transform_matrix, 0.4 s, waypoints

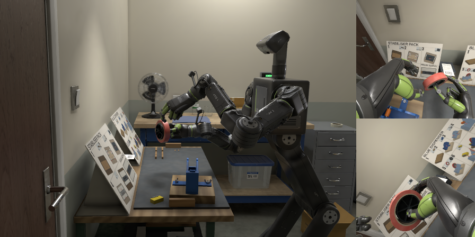R 567 2 241, 75 66 -1, 66 -75 -1, 51, tips 15 9 125, 24 75 126, 7 75 124, -10 43 56, -22 42 51. L 530 109 318, 22 -52 -83, -92 -40 1, 47, tips 15 -16 124, 24 -78 125, 6 -78 125, -10 -40 66, -22 -39 60. Base. Camera 613 1512 556, -8 -98 -17, -100 8 2
right matrix: 0.014 0.665 0.747 0.567 -0.005 -0.747 0.665 0.002 1.000 -0.013 -0.007 0.241; gripper: 0.051; thumb: 0.015 0.009 0.125; index: 0.024 0.075 0.126; middle: 0.007 0.075 0.124; ring: -0.010 0.043 0.056; little: -0.022 0.042 0.051
left matrix: 0.335 -0.917 0.216 0.530 -0.755 -0.398 -0.520 0.109 0.563 0.011 -0.826 0.318; gripper: 0.047; thumb: 0.015 -0.016 0.124; index: 0.024 -0.078 0.125; middle: 0.006 -0.078 0.125; ring: -0.010 -0.040 0.066; little: -0.022 -0.039 0.060
base: 0.000 0.000 0.000

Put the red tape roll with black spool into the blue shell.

right matrix: 0.014 0.665 0.747 0.567 -0.006 -0.747 0.665 0.002 1.000 -0.014 -0.007 0.241; gripper: 0.036; thumb: 0.018 0.032 0.122; index: 0.022 0.058 0.122; middle: 0.007 0.069 0.123; little: -0.022 0.042 0.052
left matrix: 0.351 -0.904 0.243 0.549 -0.748 -0.427 -0.508 0.063 0.563 -0.003 -0.826 0.293; little: -0.021 -0.039 0.060
